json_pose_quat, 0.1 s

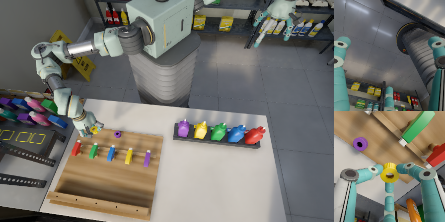R 94 -579 121, 0 0 -100, -71 -71 0, 29, tips 0 -22 146, 20 11 146, -20 12 146. L 451 199 416, 0 0 -100, 0 -100 0, 142, tips 0 82 147, 71 -41 147, -71 -41 147. Base. Camera 581 -548 879, -34 34 -88, 72 69 -1
{"right": {"position": [0.094, -0.579, 0.121], "rotation": [0.000, 0.924, -0.383, 0.002], "gripper": 0.029, "thumb": [0.000, -0.022, 0.146], "index": [0.020, 0.011, 0.146], "middle": [-0.020, 0.012, 0.146]}, "left": {"position": [0.451, 0.199, 0.416], "rotation": [0.001, -1.000, 0.000, 0.001], "gripper": 0.142, "thumb": [0.000, 0.082, 0.147], "index": [0.071, -0.041, 0.147], "middle": [-0.071, -0.041, 0.147]}, "base": [0.000, 0.000, 0.000]}

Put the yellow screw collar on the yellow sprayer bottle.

{"right": {"position": [0.138, -0.539, 0.176], "rotation": [-0.002, 0.961, -0.275, -0.002], "gripper": 0.015, "thumb": [0.000, -0.007, 0.139], "index": [0.000, 0.001, 0.136], "middle": [0.000, 0.001, 0.135]}, "left": {"position": [0.451, 0.199, 0.415], "rotation": [0.000, -1.000, 0.000, 0.001]}}
